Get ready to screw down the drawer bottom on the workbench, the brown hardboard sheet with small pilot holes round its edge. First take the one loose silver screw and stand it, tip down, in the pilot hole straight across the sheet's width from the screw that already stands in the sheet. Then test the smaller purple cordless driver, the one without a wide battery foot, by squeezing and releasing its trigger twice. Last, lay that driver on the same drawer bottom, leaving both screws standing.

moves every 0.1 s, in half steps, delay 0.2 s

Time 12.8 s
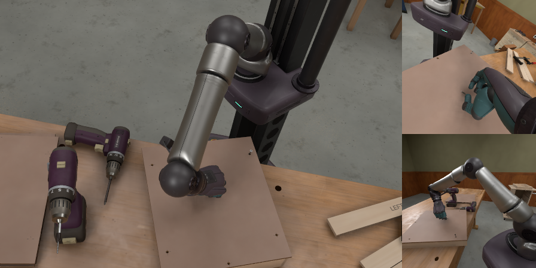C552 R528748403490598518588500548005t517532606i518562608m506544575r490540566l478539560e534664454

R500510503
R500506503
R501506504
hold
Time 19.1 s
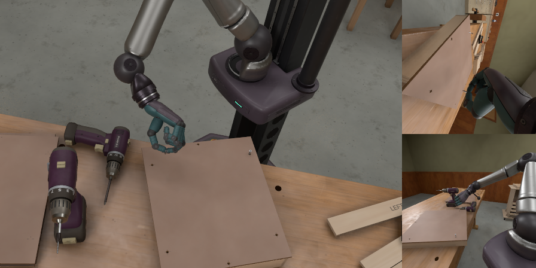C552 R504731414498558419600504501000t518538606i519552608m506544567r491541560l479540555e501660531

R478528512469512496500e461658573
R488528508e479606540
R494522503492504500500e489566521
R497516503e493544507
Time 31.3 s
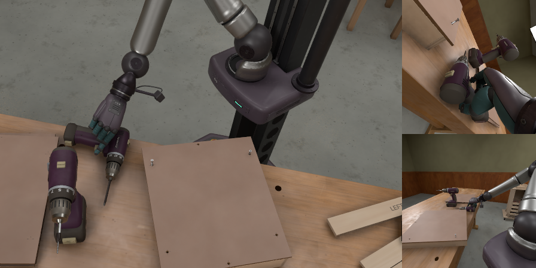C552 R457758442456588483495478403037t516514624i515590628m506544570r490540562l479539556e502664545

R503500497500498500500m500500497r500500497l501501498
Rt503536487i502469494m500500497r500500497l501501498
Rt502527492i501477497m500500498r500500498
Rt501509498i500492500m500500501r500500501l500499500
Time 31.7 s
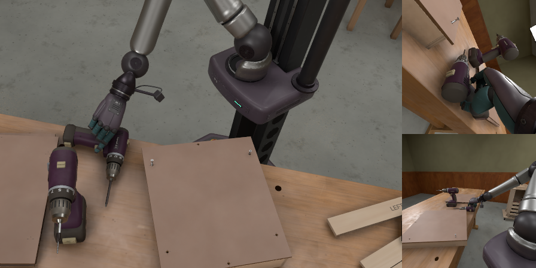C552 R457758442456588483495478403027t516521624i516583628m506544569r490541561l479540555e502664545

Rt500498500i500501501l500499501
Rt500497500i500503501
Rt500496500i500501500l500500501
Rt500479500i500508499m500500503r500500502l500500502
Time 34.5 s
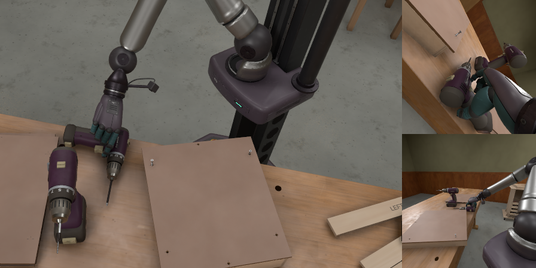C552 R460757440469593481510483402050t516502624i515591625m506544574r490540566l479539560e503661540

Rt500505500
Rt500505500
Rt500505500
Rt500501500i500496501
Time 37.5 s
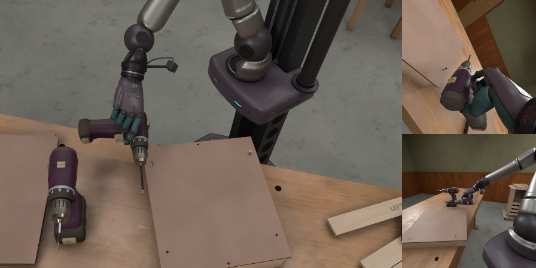C552 R478730431470592477523484404039t517511625i517586625m506545562r490543556l478541551e523644536

R632476438498472504500
R634480436498472504500
R634488436498472504500
R634494436497472505500
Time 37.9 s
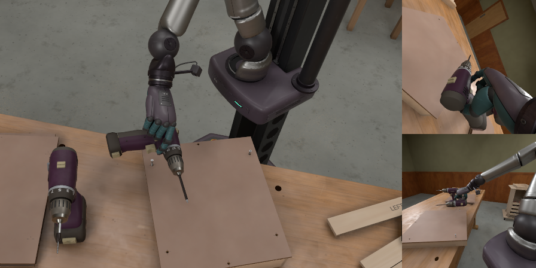C552 R498726421470591471538484409039t517511625i517586625m506545562r490543556l478541551e528641533

R628504439497472505500
R621512443497474505500
R606522450498480504500
R588530461
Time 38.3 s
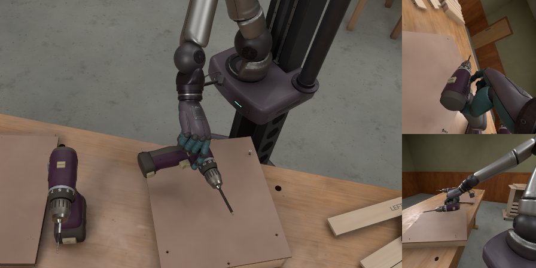C552 R519725410473590467552485416039t517511625i517586625m506545562r490543556l478541551e528639525

R564536472499494501500
R542540484
R523542493
R510542499
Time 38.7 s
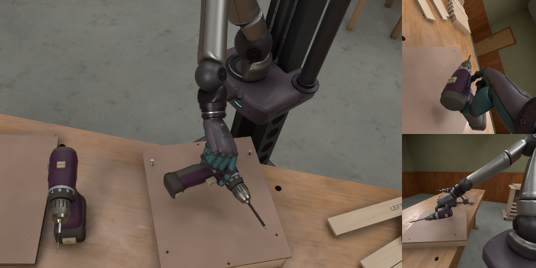C552 R534730402474590464559485421039t517511625i517586625m506545562r490543556l478541551e527640516

R504538502
R503532503
R503524503
R501518504
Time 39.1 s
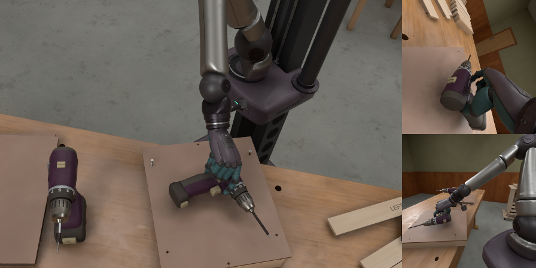C552 R536738401474590464559485421039t517511625i517586626m506545562r490543556l478541551e522642511

R501512504
R501508504
hold
hold
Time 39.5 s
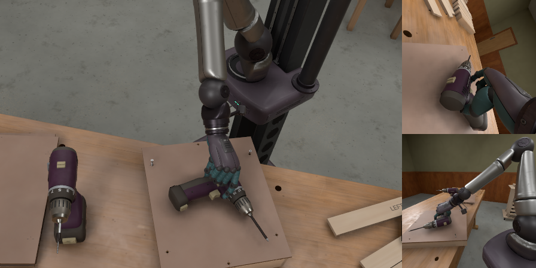C552 R537742401474590464560485421039t517511625i517586626m506545562r490543556l478541551e518645509

hold
R501494504
hold
hold
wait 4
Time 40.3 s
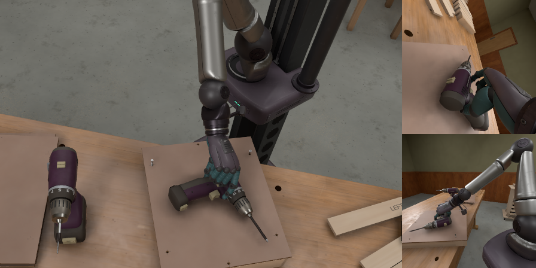C552 R537743401474590464560485421039t516511625i517586625m506545562r490543556l478541551e518645508

hold
Rt503540490i502462492
R500498503t501520497i500481498
Rt500499500i500501500
Rt500498500i500502500
Rt500496500i501504500
Rt500487499i500511500m500499503r500498502l500499501
Rt499487499i499513499m500499506r500499504l500499503
Rt499493500i498506500m500500506r500498507l501497504
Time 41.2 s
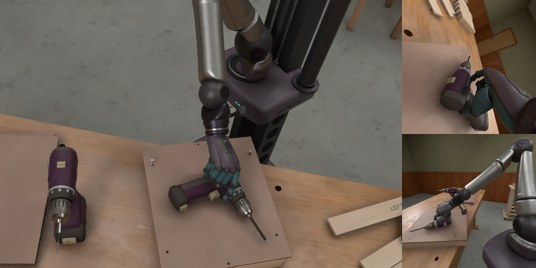C552 R537743401474589464560485421044t517507625i517589625m506545562r490543556l478541551e518645508

Ri498497500m500500506l501499505
R504490507t499502500m500500506r500500504
R509476513r500500502l500500502
R514452522r500500502l500500502
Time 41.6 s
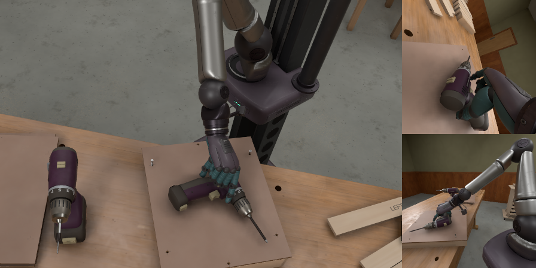C552 R536743401474589464560485421059t516496624i515598625m506544569r490541562l479539555e518645508

R518432532m500500501
R519414542499498499500r500500502l500500502
R520404552497496497500r500499501
R518402559496496496500
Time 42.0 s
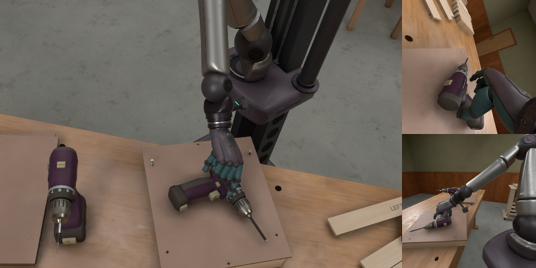C552 R538737403474589463560485421056t515498624i515595625m506544574r490541565l478539558e523642513

R515406565495496494500
R515416567493496493500l501500500
R513430569493494493500
R513444566495496494500
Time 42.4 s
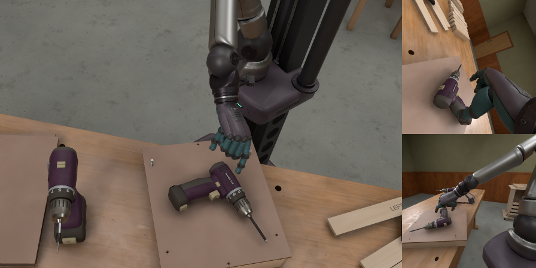C552 R541722411477589461561482422056t515498624i515595625m506544574r490540566l478539559e532638529

R512460559496496496500
R512474546
R507486529497498497500
hold
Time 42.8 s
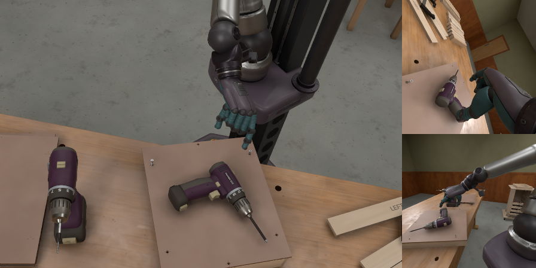C552 R543712421480589458562478425056t515498624i515595625m506544574r490540566l479539559e536641545

hold
hold
hold
hold
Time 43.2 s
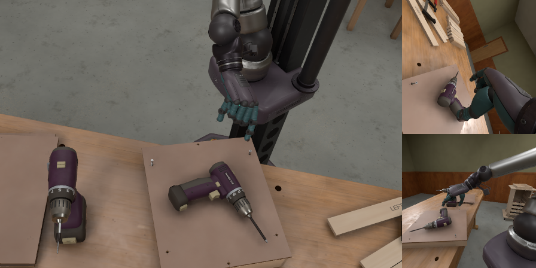C552 R544711425482588457562476425056t515498624i515595625m506544574r490540566l479539559e536643550

hold
R499500501
hold
hold
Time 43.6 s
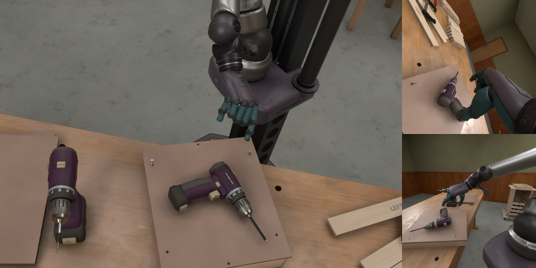C552 R544711425482588457562476425056t515498624i515595625m506544574r490540566l479539559e536643550

hold
hold
hold
hold
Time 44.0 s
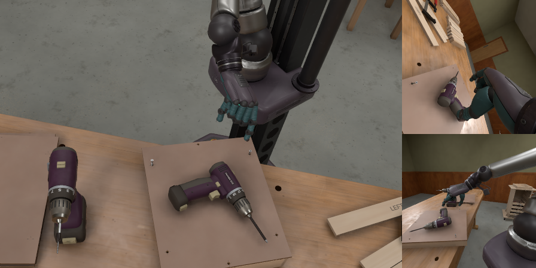C552 R544711425482588457562476425056t515498624i515595625m506544574r490540566l479539559e536643550

done
